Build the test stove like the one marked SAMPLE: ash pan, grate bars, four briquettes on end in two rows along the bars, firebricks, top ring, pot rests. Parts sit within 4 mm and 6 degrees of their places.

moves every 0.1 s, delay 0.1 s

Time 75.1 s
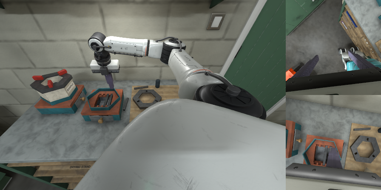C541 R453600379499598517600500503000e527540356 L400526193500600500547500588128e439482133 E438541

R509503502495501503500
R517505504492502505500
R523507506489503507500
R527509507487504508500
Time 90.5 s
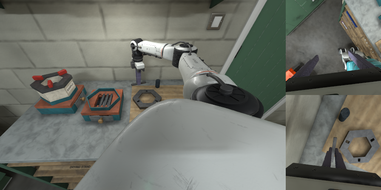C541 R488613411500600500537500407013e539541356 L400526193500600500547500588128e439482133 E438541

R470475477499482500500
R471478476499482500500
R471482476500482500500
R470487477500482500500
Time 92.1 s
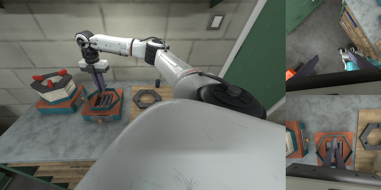C541 R438600372500600500599500488013e510539354 L400526193500600500547500588128e439482133 E438541

R487515490500492500500
R494520495500497500500
R498517499500499501500
R500512500
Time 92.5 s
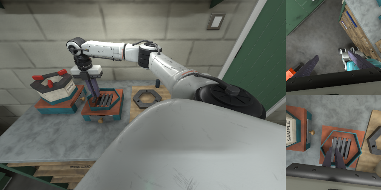C541 R431607367500600500600500502013e505543352 L400526193500600500547500588128e439482133 E438541

hold
R501501500
hold
hold
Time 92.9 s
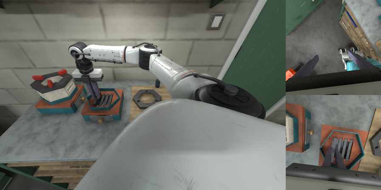C541 R431609367499600500600501502013e505543352 L400526193500600500547500588128e439482133 E438541

hold
R500500500500500499500
hold
hold
hold
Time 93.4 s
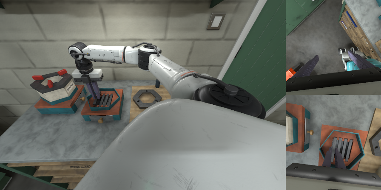C541 R431609367500600500600500502013e505543352 L400526193500600500547500588128e439482133 E438541

R501502500
R501505500
R501506500
R500506500
R500505500
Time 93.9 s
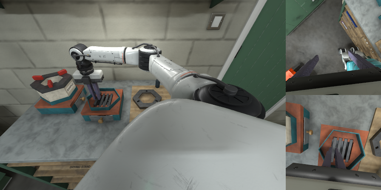C541 R432611367500600500600500502013e505544352 L400526193500600500547500588128e439482133 E438541

R500504500
R500503500
R500501500
hold
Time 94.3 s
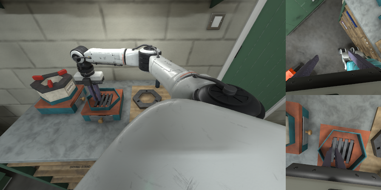C541 R432613367500600500600500502013e505545352 L400526193500600500547500588128e439482133 E438541

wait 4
R500500500500500500510
R500500500500500500507
hold
hold
R500497500
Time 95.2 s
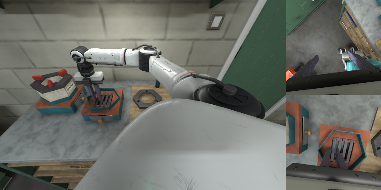C541 R432613367500600500600500502020e505545352 L400526193500600500547500588128e439482133 E438541

R500491500
R502484501500500500528
R505477502500501500500
R513477507500503500500
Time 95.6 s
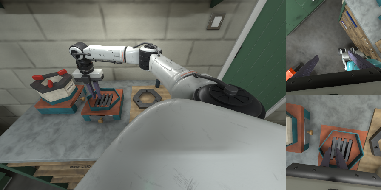C541 R432608367500600500600500502020e505543352 L400526193500600500547500588128e439482133 E438541

R525483514500506500500e525491507
R537491521500508500500e534493509
R543497525500510500500
R546500526500511500500
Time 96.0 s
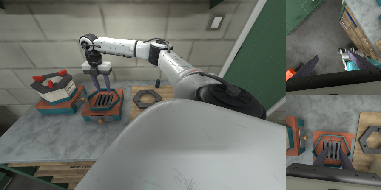C541 R445602374500600501600500492048e515540355 L400527193500600500547500588128e439482133 E438541

R547500526499511500500
R547501526499511500500
R546501526500510499500
R546502526500510499500
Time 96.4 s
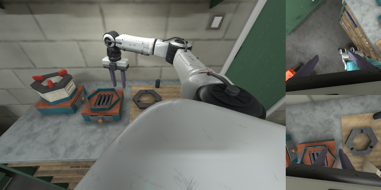C541 R465602386499600500597501475048e533540357 L400527193500600500547500588128e439482133 E438541

R547503527500511500500
R547503527500511500500
R547503526500511499500
R547504526500511499500
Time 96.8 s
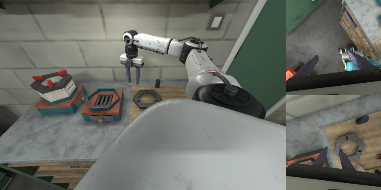C541 R489603399500600500591500458048e549540354 L400527193500600500547500588128e439482133 E438541

R546504526500511500500
R546503526501510500500
R547503527501510500500
R546503526500511500500
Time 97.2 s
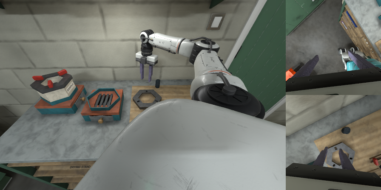C541 R507605409500600500584500445048e556539352 L400527193500600500547500588128e439482133 E438541

R544503525500511500500
R537503521501508499500
R526502515501506499500
R514501509
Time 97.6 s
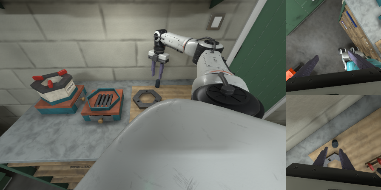C541 R525606418499600500575500434048e559539351 L400527193500600500547500588128e439482133 E438541

R505501504
hold
hold
hold
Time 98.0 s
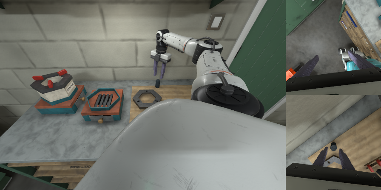C541 R527606420500600500574500433048e558539351 L400527193500600500547500588128e439482133 E438541

hold
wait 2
R500506500500501500500
R501513499
R501520499
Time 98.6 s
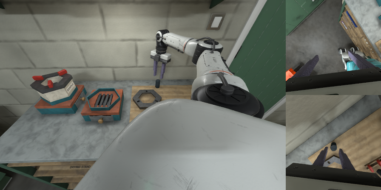C541 R527608420500600500573500432048e559540351 L400527193500600500547500588128e439482133 E438541

R501524500
R500523500
R500518500
R499511500
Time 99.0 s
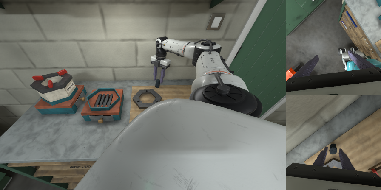C541 R527617420500600500573500432048e558541352 L400527193500600500547500588128e439482133 E438541

R500506500
hold
hold
R500500500499500500479
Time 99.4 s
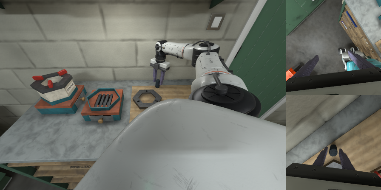C541 R527620420500600500573500432048e558541352 L400527193500600500547500588128e439482133 E438541

hold
hold
hold
hold
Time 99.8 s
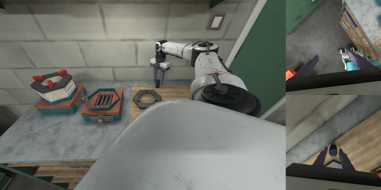C541 R527620420500600499573500432042e557542352 L400527193500600500547500588128e439482133 E438541

hold
hold
R500500500500501500494
hold
hold
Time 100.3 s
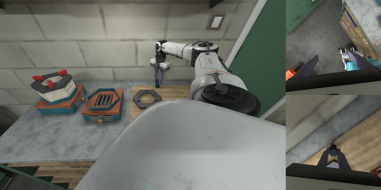C541 R527620420500600500573500431032e557542352 L400527193500600500547500588128e439482133 E438541

R500495500
R500489499500499500500
R496482496500498500500
R490478491500497500500
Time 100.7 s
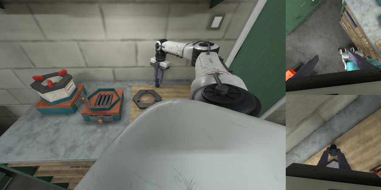C541 R527618420500600500573500432032e558541352 L400527193500600500547500588128e439482133 E438541

R480479481500494500500
R471482471500491500500
R466484466500490500500
R464485464499489500500
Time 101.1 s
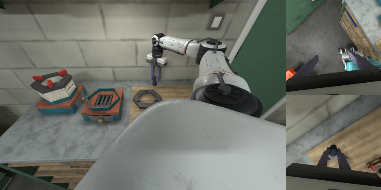C541 R517608410500600501580500440032e563539350 L400527193500600500547500588128e439482133 E438541

R463486463499489500500
R462486463499489500500
R462486463499489500500
R462486463499488501500
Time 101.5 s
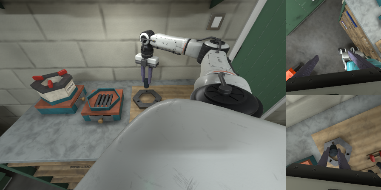C541 R503603396501600501588500453032e562539350 L400527193500600500547500588128e439482133 E438541

R463486463499488501500
R463486464499489500500e480498507 Le500500501
R463486465499489500500
R466486467499490500500
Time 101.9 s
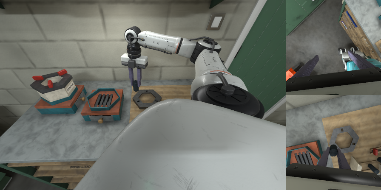C541 R486597380500600500595500469032e555539353 L400526193500600500547500588128e439482133 E438541

R475491474499493500500
R484494484499495500500
R492497493
hold
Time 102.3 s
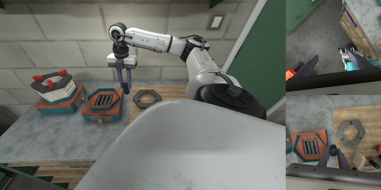C541 R475592369501600500598499480032e547538355 L400526193500600500547500588128e439482133 E438541

R500500500
hold
B500500501
B500500508
B500500520
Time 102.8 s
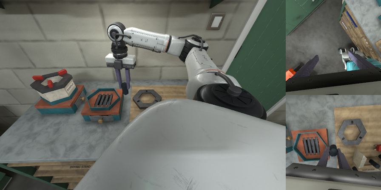C541 R474592368500600499598499481032e546538355 L400526193500600500547500588128e439482133 E438541

L500500499 B500500534
R499499499 B500500548
R499499499501499500500 L500500499 B500500558
L500500499 B500500566
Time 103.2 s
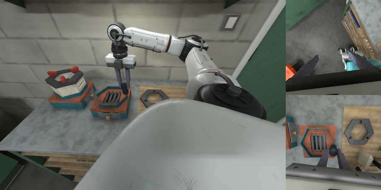C541 R474592368500600499598499481032e546538355 L400526193500600500547500588128e439482133 E438541

R499500500 B500500571
L500500499 B500500572
B500500570
B500500566
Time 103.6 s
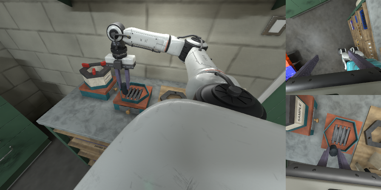C541 R474592368500600500598499482032e546538355 L400526192500600500547500588128e439482132 E438541

B500500558
B500500548
L500500501 B500500536
R501500500 B500500522
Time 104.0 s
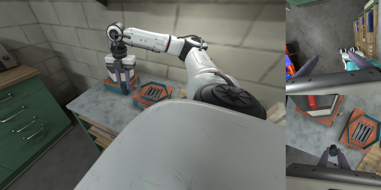C541 R474592368501600500598499482032e544538356 L400526192500600500547500588128e440482132 E438541

B501500508
R502500501500501501500 L500500502 B509500500
L500500502 B523500499
B538500500
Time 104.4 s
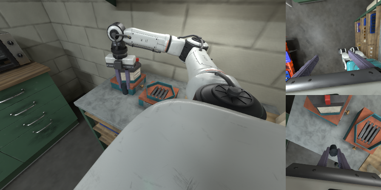C541 R474591368500600500598500481032e546538355 L400526193500600500547500588128e439482133 E438541

B549500500
R498501500499500499500 B556500500
B557500500
B552500500
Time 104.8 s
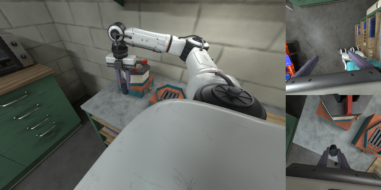C541 R474592368500600499598500481032e544538356 L400526193500600500547500588128e436482134 E438541

B543500500
B531500500
B517500500
B504500498
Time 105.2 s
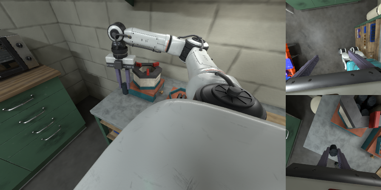C542 R474592368500600499598499481032e547538355 L400527193500600500547500588128e439482133 E438541

B499500492
B499500483
B500500473
R500500501 B500500464
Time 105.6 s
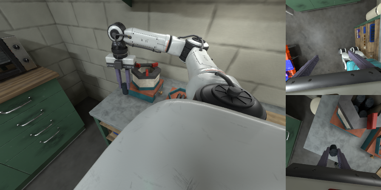C541 R474592368500600500598500481032e546538355 L400526193500600500547500588128e439482133 E438541

B500500455
B500500448
R501500501 L500500501 B501500442
B501500436
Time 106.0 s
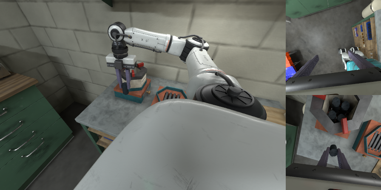C541 R474591368500600499598500481032e547538355 L400526193500600500547500588128e439482133 E438541

B500500430
B500500426
B500500423
L499500501 B500500421
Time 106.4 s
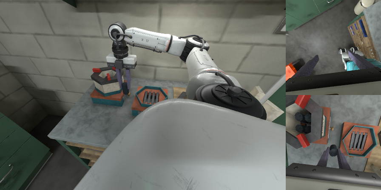C541 R475592368500600499598500481032e551538354 L400526193500600500547500588128e436481135 E438541

B500500420
R501500500 B500500420
B500500422
B500500424
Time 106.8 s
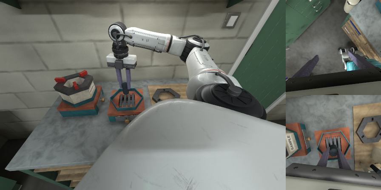C541 R475592368500600499598500481032e547538355 L400526193500600500547500588128e439481133 E438541

B500500427
B500500432
L501500499 B500500438
R499500499 B500500444
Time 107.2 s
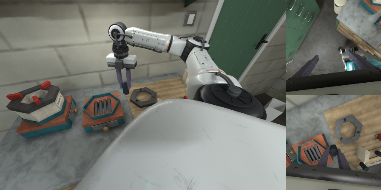C541 R475592368500600499598500481032e547538355 L400526193500600500547500588128e439481133 E438541

B500500451
B500500459
B500500467
R499499500 L500500499 B500500476
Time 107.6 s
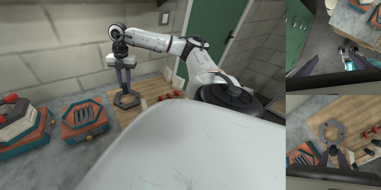C541 R474592368500600499598500481032e547538355 L400526193500600500547500588128e439481133 E438541

B500500485
hold
R499500500 L500500499
hold
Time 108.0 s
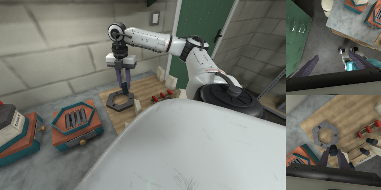C541 R474592368500600499598500481032e547538355 L400526193500600500547500588128e439482133 E438541

hold
hold
R494500497500498500500
R485500493500496500500
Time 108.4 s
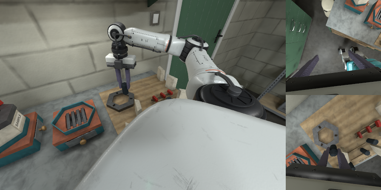C541 R474592368500600499598500481032e546538355 L400526193500600500547500588128e439482133 E438541

R473500488500493500500
R463500483500490500500
R458500480500488500500
R456500479501488500500
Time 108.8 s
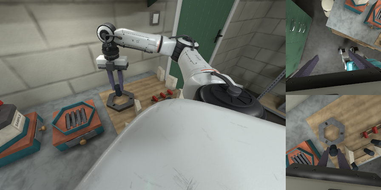C541 R463592363500600499600499491032e536538356 L400526193500600500547500588128e439482133 E438541

R455500479501488501500
R454500479500488501500
R455500479500488501500
R455500479500488501500
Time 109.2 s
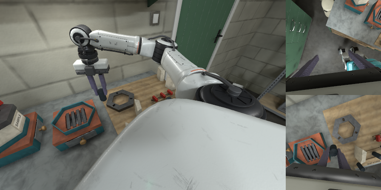C541 R443592354501600499600499510032e516539355 L400526193500600500547500588128e439482133 E438541

R456501480500488501500
R458504481500488500500
R464512484501490500500
R473518488501493501500
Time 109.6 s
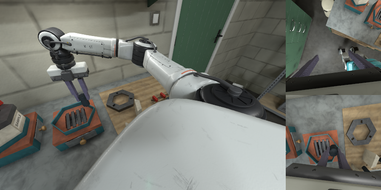C541 R424593345501600499596499528032e497538349 L400526193500600500547500588128e439482133 E438541

R485517493500496501500
R493512497500498501500
R498506499
R500502500
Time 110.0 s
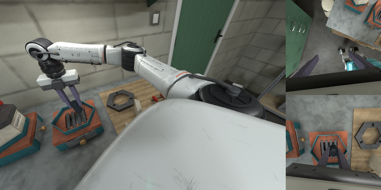C541 R416600341501600500594499535032e490541345 L400526193500600500547500588128e439482133 E438541

hold
hold
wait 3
R500502500
R501504500
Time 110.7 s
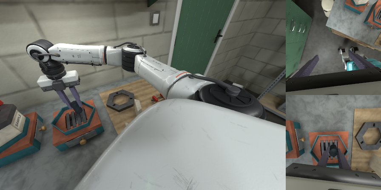C541 R416600342500600500594500535032e490541345 L400526193500600500547500588128e439482133 E438541

R501506500
R501506500
R500505500
R500504500
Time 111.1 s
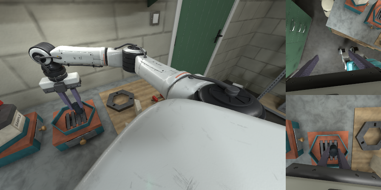C541 R416603342500600500594500535032e491542345 L400526193500600500547500588128e439482133 E438541

hold
hold
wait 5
R500500500499500500510
R500500500499500500506
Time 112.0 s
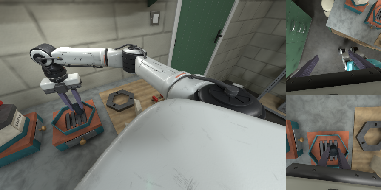C541 R416603342500600500593500535032e491543345 L400526193500600500547500588128e439482133 E438541

R500500500500500500500
hold
hold
hold
R500497500
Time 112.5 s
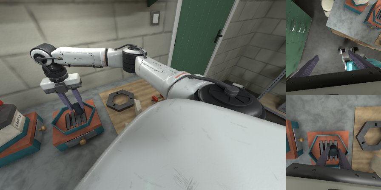C541 R416603342500600499594500535038e491543345 L400526193500600500547500588128e439482133 E438541

R500492500
R501485500500500500510
R503477500
R512477503e511487506 Le500500500
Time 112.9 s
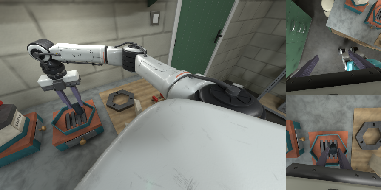C541 R417599342500600499593500536038e491541345 L400526193500600500547500588128e439482133 E438541

R525483506
R537491509500499500500
R545497510
R549502511499499500500
